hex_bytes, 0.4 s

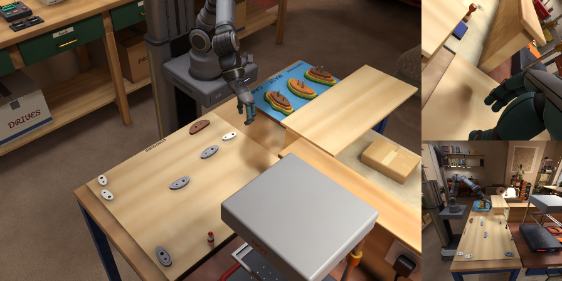R 85 771 918, 0 100 0, 42 0 -91, 37, tips 12 15 104, 18 64 105, 3 64 105. Base. Camera 916, -2 69 73, 100 2 0

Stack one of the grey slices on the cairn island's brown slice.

46B700A5080A80E5E58D5800800800800800800800800800800800800
